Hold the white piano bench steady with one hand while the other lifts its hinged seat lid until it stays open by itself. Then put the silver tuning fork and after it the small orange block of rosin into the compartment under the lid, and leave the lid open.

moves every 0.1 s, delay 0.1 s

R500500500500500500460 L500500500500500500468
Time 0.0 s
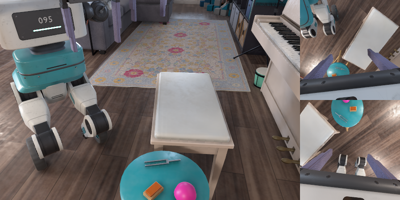C533 R460556415500600500417500444128e386501413 L499552483500600500583500556128e490505555

R501504501500499499460 L502504501
R503509501499497498460 L505511503
R507519502498494496500 L511522507500501499500
R511529504497491493500 L517534511501502498500
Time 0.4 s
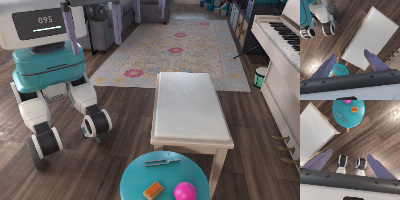C533 R461560416503600499420502440111e385502412 L502557485501600500583500555096e492509557

R513536505496489491460 L521541513501502497500e509527514
R514540506495488491470 L521545516501502496500e505528517
R515541506495488490500 L519546518501502495500e506534517
R515541506495487490500 L517548517502502495500e505534516
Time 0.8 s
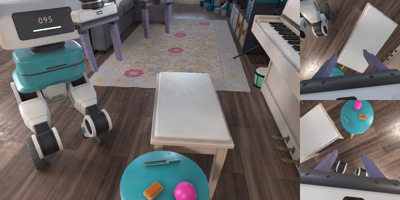C533 R466575418516599494431506428084e383503408 L510574490505600501585496553096e495519562

R514541506495487490500 L515548515502503495500e498522514
R515541507495487490500 L513549514503504494500e492505511
R515541507496488490500 L509551511503504493500e494502507
R515541507496488490500 L506552506503504492500e501505501
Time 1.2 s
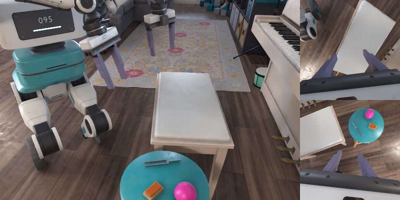C533 R474596421534594491449510414060e384508404 L517599497515599503587485547096e495529568

R515541507495487490500 L503551499503505491500e510509494
R515540507495487490500 L499550493503506490500e519521486
R515540507495487490500e515517502 L496548486504506489500
R515540507495487490500e513530491 L493546481504507489500
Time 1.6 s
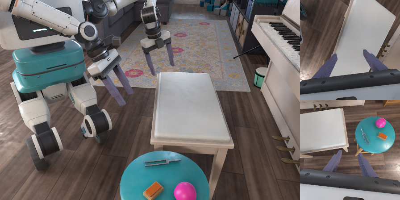C533 R481614424549587492469509405060e390515404 L516621494529595507587470539096e503540562

R514541508495487490500e511542483 L491543477504508488500
R515540508495488490500e507550480 L488539475504508486500
R515539507495488490500e505553483 L487536477504509485500
R515539506495488490500 L487532480504510485500
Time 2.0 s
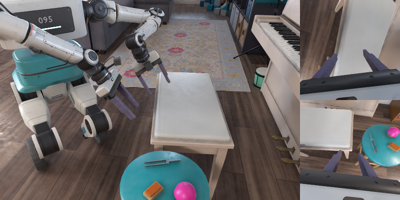C533 R487632428562579497488505401060e394536397 L511639484548587508584451525096e508576548

R512540506496489490500 L488528484504510485500
R510542505497492490500e490569488 L490524488504510485500
R507538502498496491500e485568490 L493517493503509487500e489525489
R503530499499499493500e484555495 L496510496501508490500e491517497
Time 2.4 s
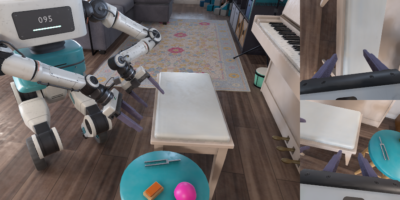C533 R491650430572570501501501400060e391562393 L506649479567574504574433511096e502594539

R502523499499500495500e485543499 L497508498501506493500e493512500
R503521501500500495500e478553503 L498506499502505493500
R504519504500499495500e464574511 L498506500502505493500
R502517501500500496500e456584524 L498504501501505494500
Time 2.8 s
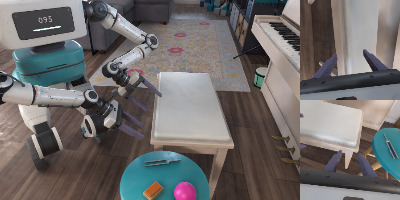C533 R493660432577564502502501400060e381588395 L505653478575566499566425503096e499598538

R501516497500500497500e456581541 L499503501501504495500
R500518496499500497500e462569555 L499503501501504495500
R498520496499501497500e472552559 L498503501501504495500
R498519497500501497500e482533548 L498503501501504495500
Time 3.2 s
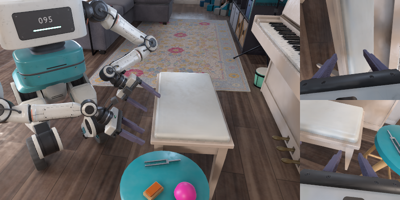C533 R492668430579561502502500400060e366617416 L504654479580560495560420498096e498600539

R499516498500501497500e491517530 L498502501501504495500
R501508501e497507514 L499501501
R501502501 L500500500500501499500
R501499500500500499500 L500500500
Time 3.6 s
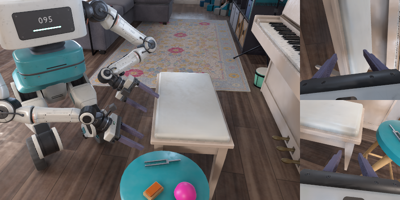C533 R492672430580559501501500400060e364621424 L504655479583556492556417495096e497600539

hold
hold
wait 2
R503501501 L503501500
R506502501500500499500 L505503500
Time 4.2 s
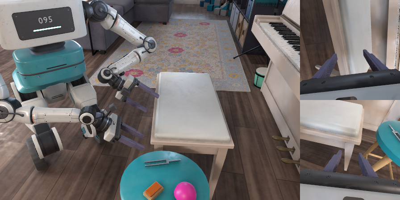C533 R492672430581559501502500400060e363621424 L504655479583556492556417495096e497600539

R510503501500500498500 L509505500
R513505501500500498500 L512507500
R516506502500500498500 L514509500
R518506502500500497500 L515510500
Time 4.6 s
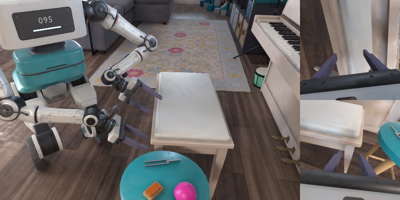C533 R498674430583556501502500400060e369619426 L509658479583556492556417495096e499598540

R517506502499500497500 L515509500
R515506501499500498500e517492502 L513508500
R511504500500500498500e513492500 L509506500
R506502500e508495501 L505503500
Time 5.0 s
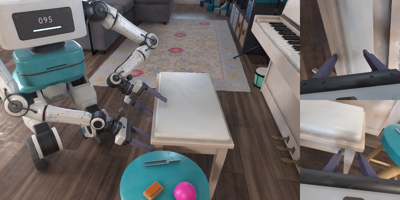C533 R505677431585553501502500400060e377616427 L515661479583556493556417495096e500596541

Re503498501 L502501500
R501501500
hold
R501499500500500500460
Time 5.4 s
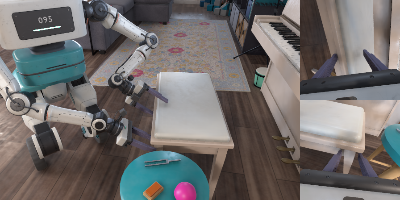C533 R505677431585553501502500400060e378616427 L515662479583556492556417495096e500596541

R501499500500500500460
R501500500500501500460
R501499500500501500460
R502498498500500500490
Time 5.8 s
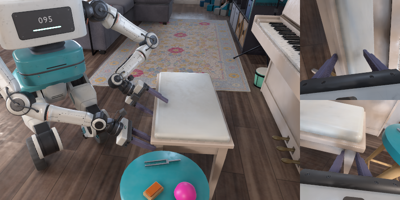C533 R505677431585553501502500400040e377616427 L515662479583556492556417495096e500596541

R502498498500500499490
R502498498500500499490
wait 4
L500496500500499500500
L501489500
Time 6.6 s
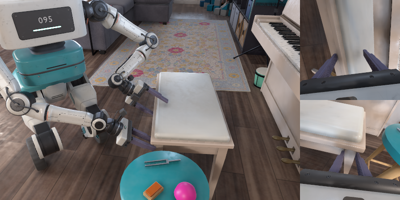C533 R505677431585553501502500400040e377616427 L515661479583556493556417495096e500596541

L502479500
L505469499
L511458499
L517452498500500499500
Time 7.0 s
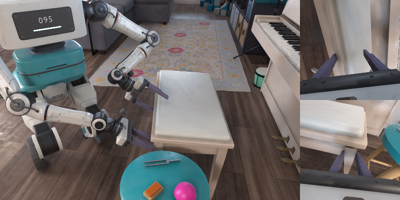C533 R505677431585553501502500400040e377616427 L516652479581558493557418495097e503591543

L524450498500500500500
L529451498499499500496
L533453498499499500500
L536455497500500500500
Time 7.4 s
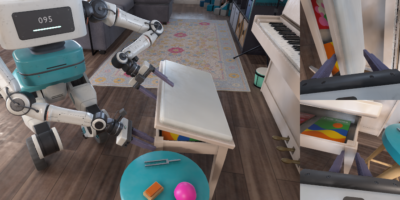C533 R505677431585553501502500400040e377616427 L521635479578562494562421495097e507580546

L537458497500500501500
L539460497500500502500
L542463497500500503492
L544466497500500503489
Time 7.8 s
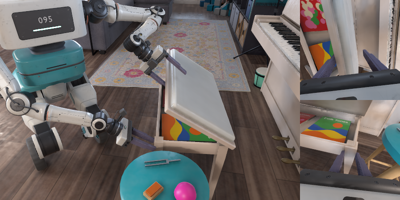C533 R505677431585553501502500400040e377616427 L537616477574567494567426494087e509560553

L545471497500500504500
L546475497500500505500
L549478497500500505500
L550481497500500506500
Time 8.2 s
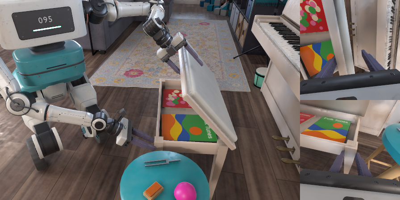C533 R505677431585553501501500400040e377616427 L555605476567574495574433493084e509556554

L551486496500500507500
L551489496500500508500e510513476
L551494497500500508500
L550497497500499507500
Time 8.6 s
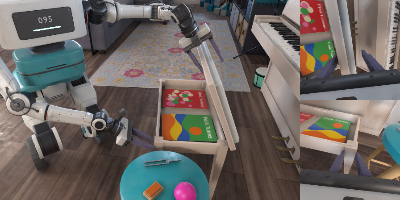C533 R505677431585553501501500400040e377616428 L575600474555583495583445492084e513562543

L546500497500499507500
L541501497501500506500
L534501497501500505500
L528501498500500504500
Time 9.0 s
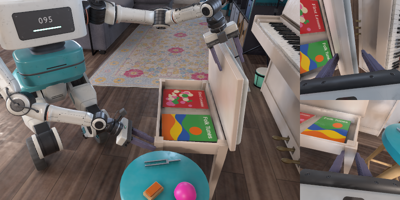C533 R505677431585553501501500400040e377616428 L594599472544590497589456492084e517564525

L524501498500500503500
L520501498500500502500
L514502498500500502500
L510501499
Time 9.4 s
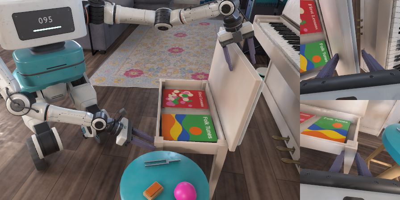C533 R505677431585553501501500400040e377616428 L603600471538592497592462492084e517559512

L505500499500500500500
hold
hold
hold
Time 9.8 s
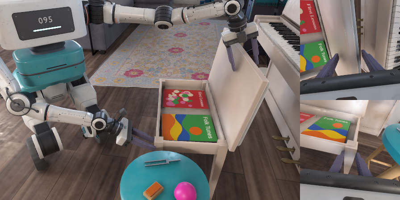C533 R505677431585553501501500400040e377616428 L605600471537593497592462492084e517558510

hold
R500500500500500500500
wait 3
R500500500500500500520 L497494501
L494486501
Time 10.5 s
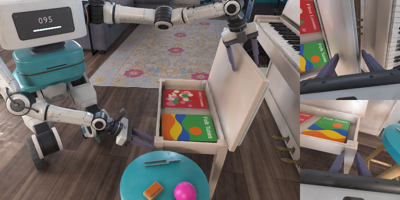C533 R505677431585553501501500400040e377617428 L605599471538593497592462492084e517558511

L490475501
L486467500
R497498499 L481465497
R492494498500499501500 L477470492
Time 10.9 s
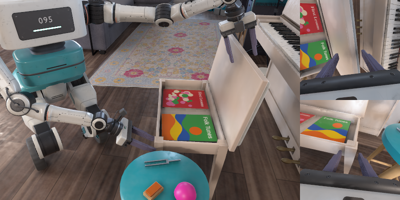C533 R505677431585553501501500400060e376617428 L599586471538592496592462492084e518555514

R483491497500499503500 L472485482501502501500
R477488497500500505500e476508491 L467500473502505501462
R474482496500500507500e477503483 L466514468504510502500
R474475495499500509500e484492468 L466523467504513503500
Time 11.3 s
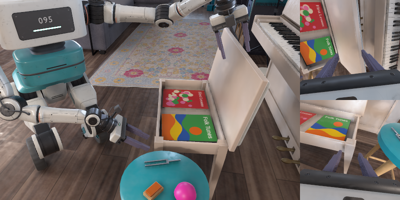C533 R495671430581559501502500400060e367619422 L585585461537593496591463483084e518558513

R475469492499500510500e493480456 L467529466504515503500
R474466488500501511500e499470452 L467530467505516503500
R470469483501504510500e497466453 L467529466505517503500
R466474479501506508500e489472461 L467529466505517503500
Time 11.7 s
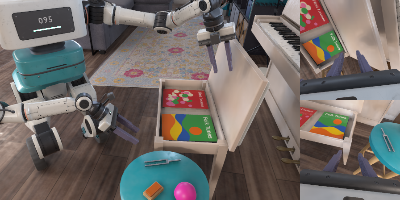C533 R483657425571570499498500400060e364608402 L570597446533594495586468459046e516565510

R463478476501508506500e479483473 L467529467505516503500
R461480474501509504500 L467529467504516504500
R461481473500510503500 L467528466504516503500
R461481472500510503500 L467529466505516503500
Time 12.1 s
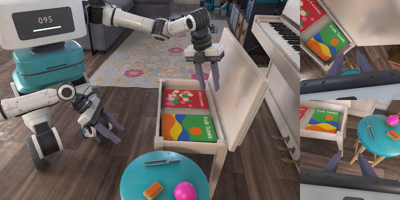C533 R466648414566575490485500401060e352603393 L555610431527596495574476437046e514570502

R460481472501510503500 L467528467505516503500
R460481473501510503500 L467528468504516503500
R463482474500510503500e471490491 L468529467504516502500
R466484477500509503500e473491493 L468529467504516502500
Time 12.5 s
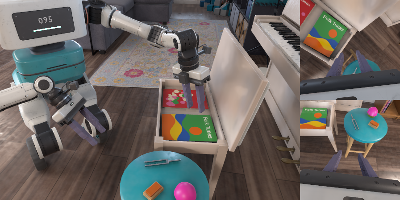C533 R448639403561577481471500404060e338598388 L540623417522597496557484419046e509575491

R474488482500506502500 L467529467505517503500
R484492488500504501500 L467528467505517503500
R493497494 L468528467504516502500
L468528468504516502500
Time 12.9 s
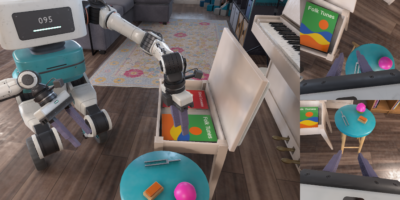C533 R440636398558578478465500407060e332595386 L525636403518598499535493407046e501578477

R500500500 L468526468504515503500
L470523470504514502500
L478517477502511501500
L486510485501507501500
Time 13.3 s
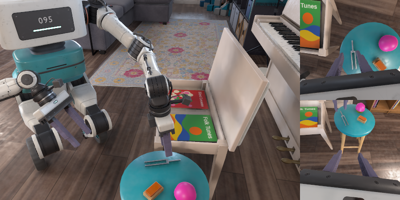C533 R440636398558579478464500407060e332595386 L512646390515599502515500401046e489578463

L493504493
L498501498500501500500
L501500500
hold
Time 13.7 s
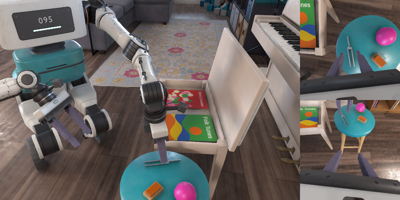C533 R440636398558578478465500407060e332595386 L511647389515599502512500401046e487577461

L500501500
L500506500
L501512500500499501500
L500518500499498501500
L500521500
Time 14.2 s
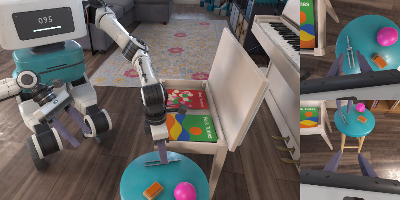C533 R440636398558578478464500407060e332595386 L511651389514599502513500401046e485579461

L500517500
L500510500
hold
hold
